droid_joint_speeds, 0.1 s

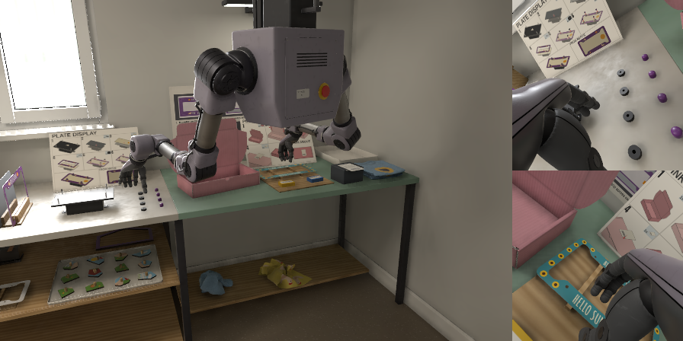R joints 6 36 92 32 -67 10, 497 -488 115, -10 4 -99, 99 -14 -10, 42, tips 15 19 124, 23 75 125, 5 75 125, -13 76 122, -34 76 110. L joints 26 -5 75 -6 -63 2, 631 229 108, 0 0 -100, -100 0 0, 96, tips 15 12 123, 26 -105 124, 5 -106 125, -16 -106 122, -40 -102 103. Torso joints 589. Base. Camera -809 822 610, 73 -62 -29, -65 -76 -2

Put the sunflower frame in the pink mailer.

[0.07, -0.08, -0.30, -0.14, 0.26, 0.01, 0.57, 0.000, 0.000, 0.000, 0.000, 0.000, 0.000, 0.000, 0.000, 0.000, 0.000, 0.000, 0.000, 0.000, 0.000, 0.000, 0.00, 0.00, 0.00, 0.00, 0.00, 0.00, 0.00, 0.000, 0.000, 0.000, 0.000, 0.000, 0.000, 0.000, 0.000, 0.000, 0.000, 0.000, 0.000, 0.000, 0.000, 0.000, 0.000, 0.000, 0.000, 0.00]
